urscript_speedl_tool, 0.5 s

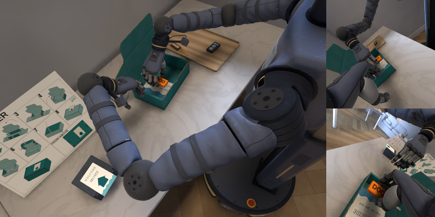R -106 692 584, -1 100 -1, -51 -2 -86, 29, tips 16 25 124, 21 69 126, 4 69 125, -13 68 122, -27 67 109. L -193 643 454, 1 100 0, -65 1 -76, 54, tips 15 -12 125, 21 -81 125, 4 -81 126, -12 -81 121, -28 -84 110. Base. Camera 811, -11 84 53, 99 13 0

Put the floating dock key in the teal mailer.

speedl(in_tool([-0.002, 0.003, 0.064, 0.00, 0.00, 0.00]), a=5) # right
rq_move(216) # right
set_thumb([0.000, 0.000, 0.000]) # right
set_index([0.000, 0.000, 0.000]) # right
set_middle([0.000, 0.000, 0.000]) # right
set_ring([0.000, 0.000, 0.000]) # right
set_little([0.000, 0.000, 0.000]) # right
speedl(in_tool([0.000, 0.000, 0.000, 0.00, 0.00, 0.00]), a=5) # left
rq_move(113) # left
set_thumb([0.000, 0.000, 0.000]) # left
set_index([0.000, 0.000, 0.000]) # left
set_middle([0.000, 0.000, 0.000]) # left
set_ring([0.000, 0.000, 0.000]) # left
set_little([0.000, 0.000, 0.000]) # left
set_base([0.000, 0.000, 0.000])
